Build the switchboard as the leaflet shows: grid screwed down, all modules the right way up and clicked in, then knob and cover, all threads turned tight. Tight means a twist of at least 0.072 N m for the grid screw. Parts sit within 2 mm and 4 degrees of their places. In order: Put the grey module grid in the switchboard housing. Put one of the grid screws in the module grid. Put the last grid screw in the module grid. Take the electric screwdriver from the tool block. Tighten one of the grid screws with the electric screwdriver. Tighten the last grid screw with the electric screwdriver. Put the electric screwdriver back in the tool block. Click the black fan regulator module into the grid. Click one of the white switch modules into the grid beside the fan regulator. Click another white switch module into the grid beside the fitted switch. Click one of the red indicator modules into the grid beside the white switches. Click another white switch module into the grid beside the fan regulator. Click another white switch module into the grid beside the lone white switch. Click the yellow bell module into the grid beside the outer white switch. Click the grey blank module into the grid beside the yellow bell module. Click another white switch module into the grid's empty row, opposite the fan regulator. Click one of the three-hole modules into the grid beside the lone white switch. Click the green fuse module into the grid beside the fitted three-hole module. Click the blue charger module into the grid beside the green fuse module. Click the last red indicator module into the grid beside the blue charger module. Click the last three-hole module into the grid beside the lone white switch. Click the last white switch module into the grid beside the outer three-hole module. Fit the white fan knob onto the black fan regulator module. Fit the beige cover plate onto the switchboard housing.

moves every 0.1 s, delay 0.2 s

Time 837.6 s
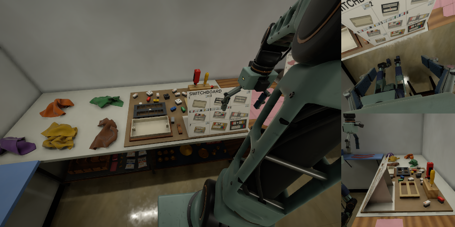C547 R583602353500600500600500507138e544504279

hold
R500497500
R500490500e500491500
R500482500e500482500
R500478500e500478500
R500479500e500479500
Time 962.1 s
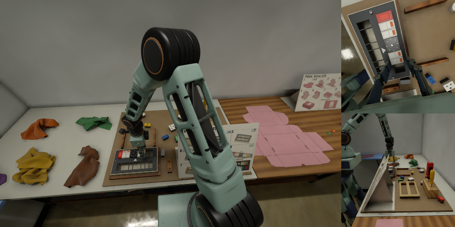C547 R466673342500600500491500600053e506529317

R497495550499466500500
R497498554500463500500
R497499556500461500500
R496499556500461500500
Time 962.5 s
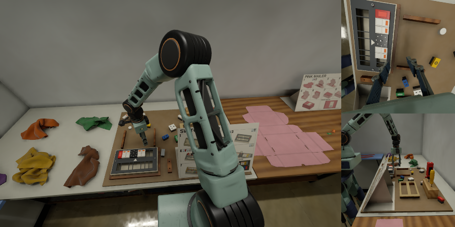C547 R465668357500600500456501590058e514532325

R497498557500461501500
R497499554500463501500
R497502550501465501500
R496506541501471500500
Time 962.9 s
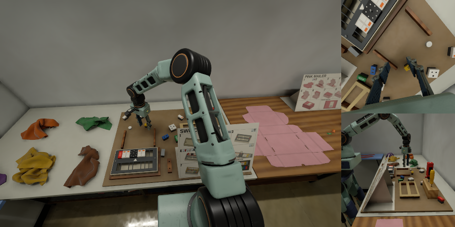C547 R464667385500600499410501544058e520547338

R497511525501482500500
R498513512501491500500
R499509504
hold
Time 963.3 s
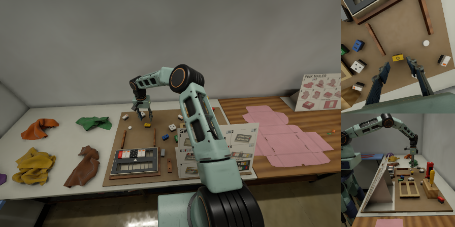C547 R463671400500600499400501509058e519562345

R499500500501500501500
R500500500
hold
hold
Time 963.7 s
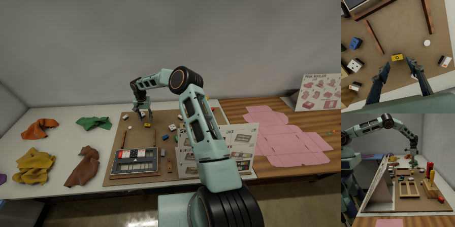C547 R463673401500600500400500508058e519563346

hold
R500502500500501500500
R500506500500502500500
R501513500500503500500
R502519499500505500500
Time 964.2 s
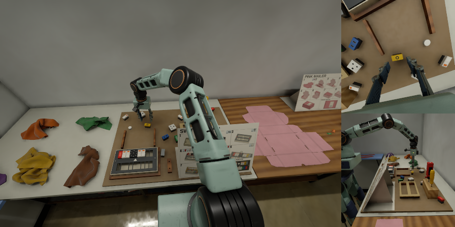C547 R463673401500600500400500508058e519563346

R502522499
R501520500500502500500
R500513500
R500506500
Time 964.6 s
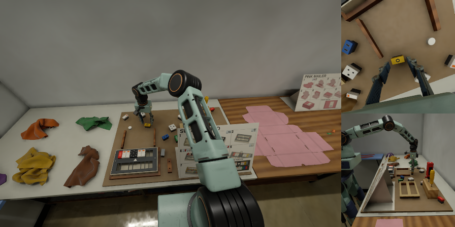C547 R463681400500600500401500514058e518567347

hold
hold
R500500500500500500476
hold
hold
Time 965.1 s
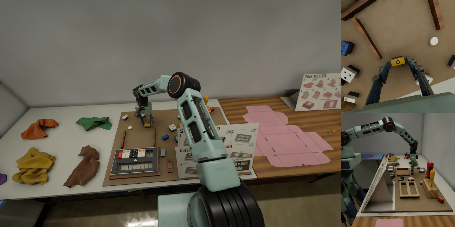C547 R463684400500600500401500515058e517569347

hold
hold
hold
hold
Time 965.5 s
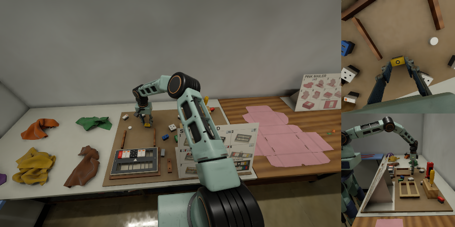C547 R463684400500600500401500515043e517569347

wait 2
R499499500
R498497499
R491489495
R484480489
R475472483
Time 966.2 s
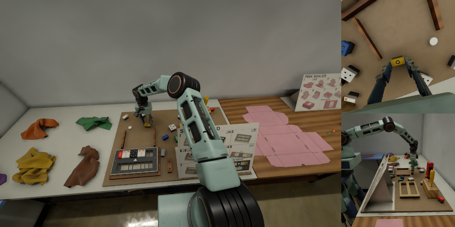C547 R463684400500600500401500515043e517569347

R469469479
R470471480
R476476484
R485486491
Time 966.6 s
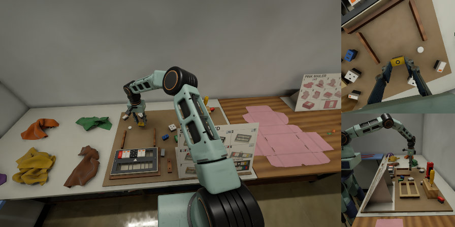C547 R453672394500600500401500515043e513562343

R493494496
R498498499500500500500
R500499500
hold
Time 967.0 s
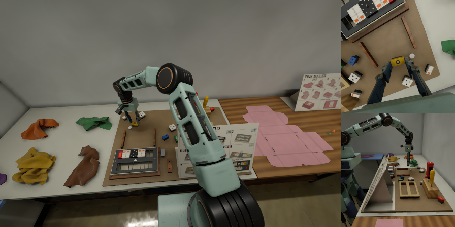C547 R446665389500600500401500515043e509558341

hold
B500499500
B500495500
B499490500
B499485500
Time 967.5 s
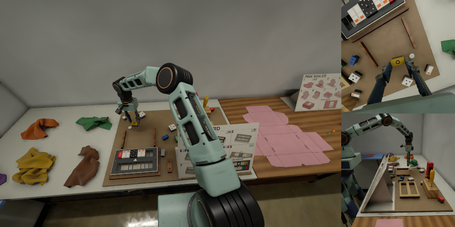C547 R446665389500600500401500515043e509558341

B499481499
B498476499
B498473499
B498469499
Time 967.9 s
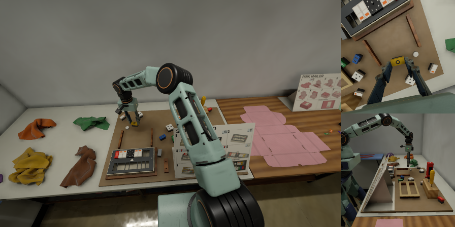C547 R446665389500600500401500515043e510558341

B497467499
B497464499
B497464500
B498464500
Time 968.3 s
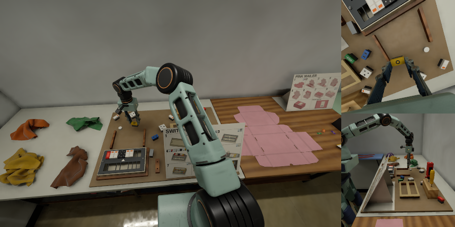C547 R446665389500600500401500515043e509558340

B498464499
B497465499
B497468499
B498470499
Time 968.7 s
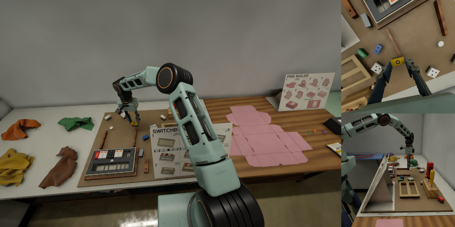C547 R446665389500600500401500515043e509558341

B498472499
B498477499
B499481500
B499485500
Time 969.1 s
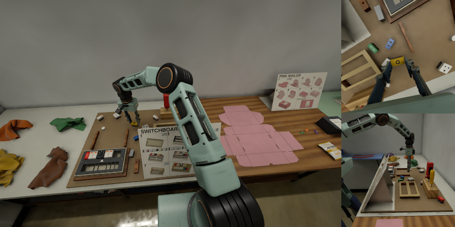C547 R445665389500600500401500515043e508558340

B499490500
hold
R499500500
hold
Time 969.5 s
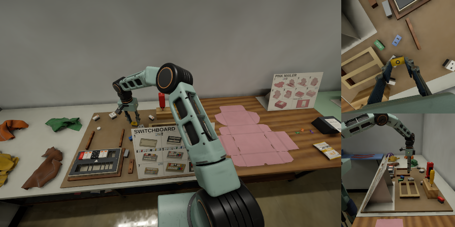C547 R445665389500600500401500515043e508558341

hold
hold
R498500497500502500500
R496500493500506500500
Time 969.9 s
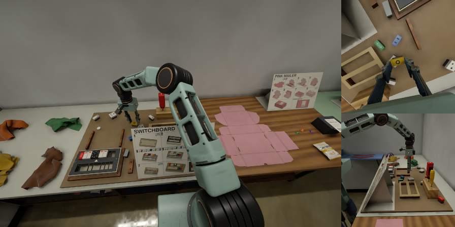C547 R446665389500600500401500515043e509558341

R488501480500516500500
R480502466500526500500
R473502455501534500500
R470502450501539500500
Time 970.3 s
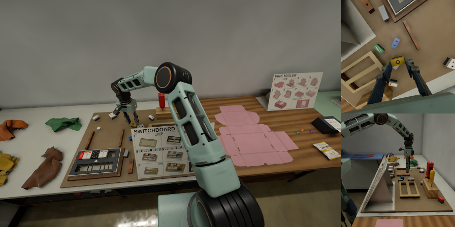C547 R443665385500600499404500526043e507556339

R469503448500542500500
R469503449500541500500
R468503448500541500500
R470503452500539500500
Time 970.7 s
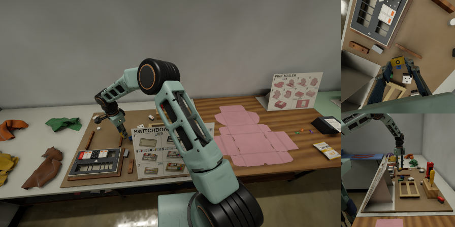C547 R430667364500600500433500574043e496549330

R477506461500531501500
R484508473500521501500
R492507486499512501500
R498505496
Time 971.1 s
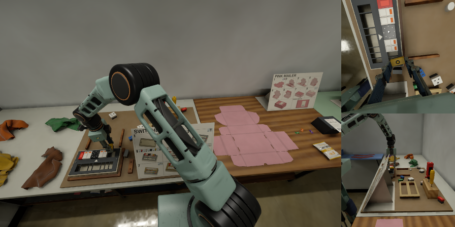C547 R418669344500600501482499598043e484546318

R500502500
hold
hold
hold
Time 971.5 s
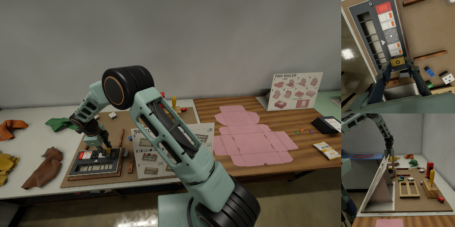C547 R416671340500600500493500600043e481547316

hold
R499501500
R498503500
R497505501
R497505501
R499505500
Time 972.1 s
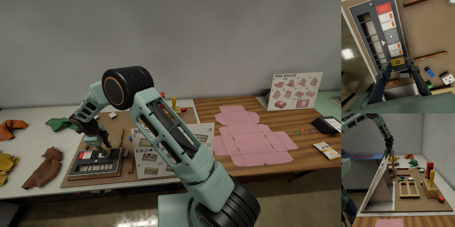C547 R415671340500600500492500600043e481547316

R500505500
R500506500
R500506500
R499506500
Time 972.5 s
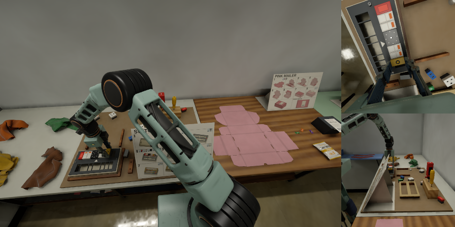C547 R415674340500600500492500600043e480549316

R499507500
R499508500
R499508500
R499507500
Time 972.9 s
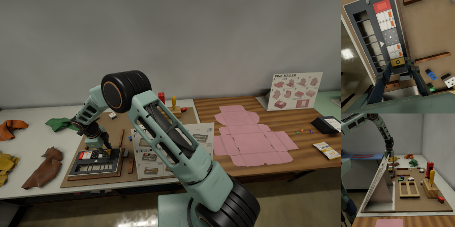C547 R414676340500600500493500600043e479550317

R499509500
R499511500500500500500
R499501501
R499497500
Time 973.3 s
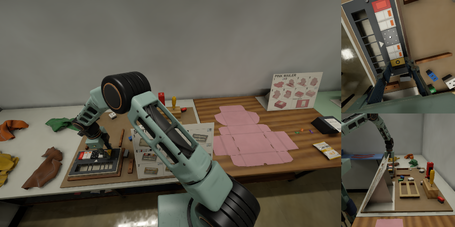C547 R414677341500600500493500600043e478551317

hold
R499498500
hold
hold
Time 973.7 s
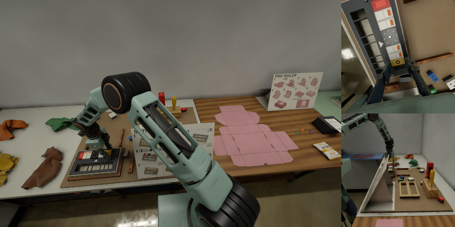C547 R415678340500600500493500600043e479551317

R500500500
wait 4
R500500500
hold
hold
hold
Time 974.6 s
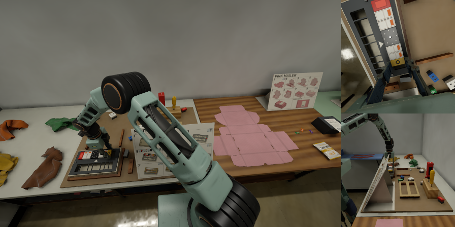C547 R415678340500600500493500600043e479551317

R500500500500500500510
hold
hold
hold
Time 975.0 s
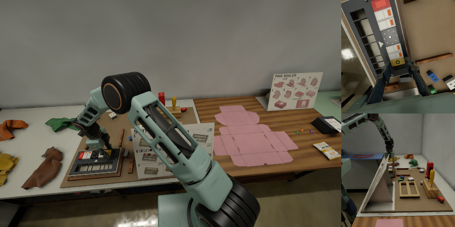C547 R415678340500600500493500600043e479551317

R500499500
R500497500
R500493500
R504487500500501499500
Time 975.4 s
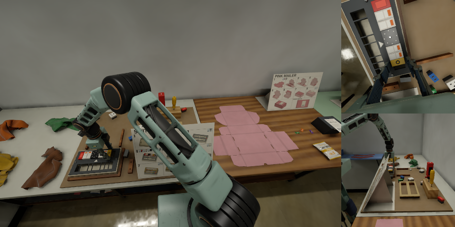C547 R415678340500600500493500600053e479551317

R512483501500503497505
R525483504500505494500
R536486506500506491500
R540492506500507490500
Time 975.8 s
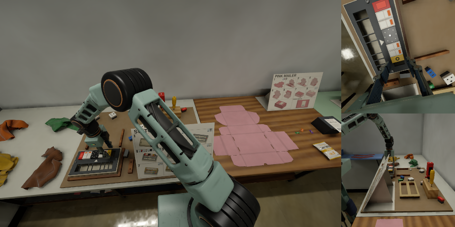C547 R417672340502600500495500600054e480548316

R535500506500507491500
R522508504500504494500
R510511502500502497500
R503507500
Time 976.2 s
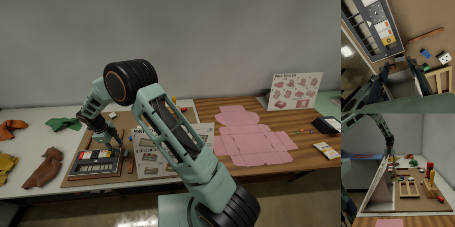C547 R433669343514599499505500600058e484543315

R501503500500500499500
R500501500
hold
hold
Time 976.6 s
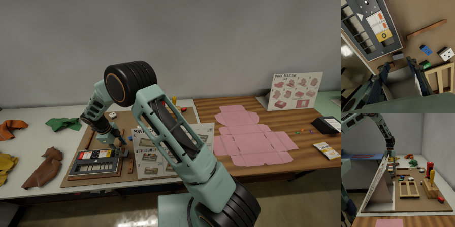C547 R436672343517599499506500600058e483544316

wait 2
R500502500
R501506500
R503514501
R504521501500501501500
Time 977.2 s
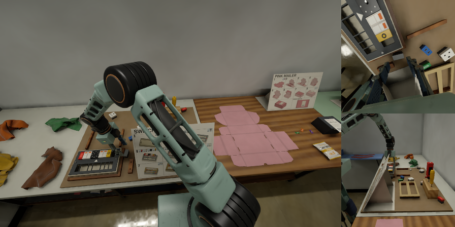C547 R435672343518598499506500600058e483545316

R503523501
R501520501
R500514500
R500508500
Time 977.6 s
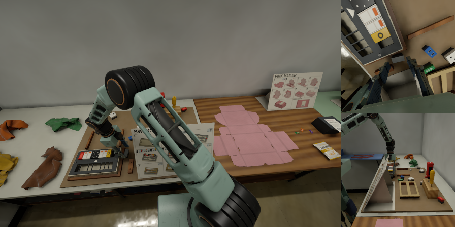C547 R437680344517599499507500600058e481549318

hold
hold
R500499500500500500476
hold
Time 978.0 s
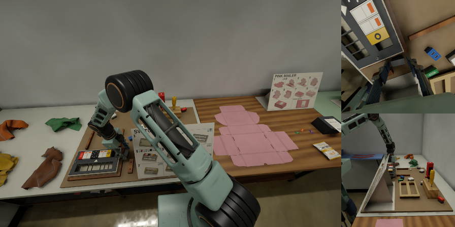C547 R437685344517599499507500600058e480551319

hold
hold
hold
hold
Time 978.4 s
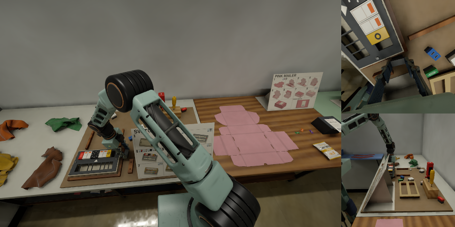C547 R437684344517599499507500600044e480551319

hold
hold
R500498500
R499495500
R499483499
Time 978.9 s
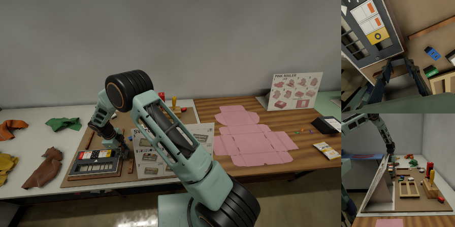C547 R437684344517599499507500600043e480551319

R496472499500499500500
R486467497500496500500
R475467495500494499500
R467476493500492499500
